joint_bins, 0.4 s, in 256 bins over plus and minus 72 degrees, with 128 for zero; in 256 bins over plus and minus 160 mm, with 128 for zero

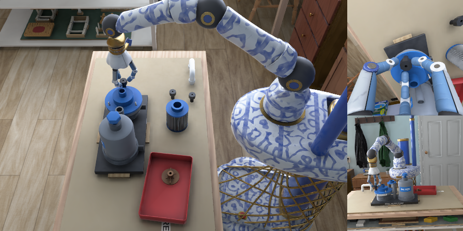R joints 6 55 10 59 -9 67 -141, 667 -16 962, 0 0 -100, -81 59 0, 33, tips 0 -25 147, 22 12 147, -21 12 146. Torso joints 581. Base. Camera 268 817 1874, 14 -60 -78, -97 -23 0

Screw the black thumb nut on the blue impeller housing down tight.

144 133 162 129 97 132 77 60 128 128 128 128 128 128 128 128 128 128 128 128 128
